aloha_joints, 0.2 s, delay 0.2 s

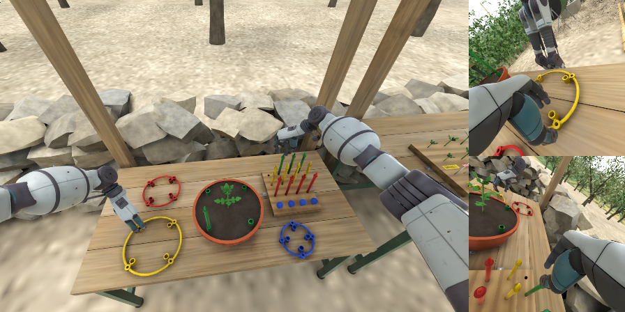R joints 68 29 -55 52 91 -65 -64, 836 -205 231, -2 2 -100, 33 95 1, 7, tips 21 39 153, 24 77 155, 9 55 93. L joints 65 59 -94 68 120 -71 -131, 501 484 66, 0 0 -100, 57 82 0, 61, tips 22 -18 153, 34 -98 154, 9 -99 154. Torso joints 548. Head 3 46. Camera 137 4 909, 70 4 -72, 5 -100 0
[1.138, 1.022, -1.639, 1.181, 2.102, -1.235, -2.292, 0.51, 0.022, -0.018, 0.153, 0.034, -0.098, 0.154, 0.009, -0.099, 0.154, 1.180, 0.502, -0.961, 0.909, 1.590, -1.143, -1.118, 0.06, 0.021, 0.039, 0.153, 0.024, 0.077, 0.155, 0.009, 0.055, 0.093, 0.548, 0.051, 0.801]

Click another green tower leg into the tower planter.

[1.137, 1.021, -1.639, 1.180, 2.103, -1.236, -2.293, 0.51, 0.021, -0.017, 0.153, 0.034, -0.098, 0.154, 0.009, -0.099, 0.155, 1.206, 0.462, -0.951, 0.792, 1.592, -1.153, -1.195, 0.06, 0.021, 0.038, 0.153, 0.023, 0.077, 0.155, 0.009, 0.055, 0.093, 0.548, 0.051, 0.801]
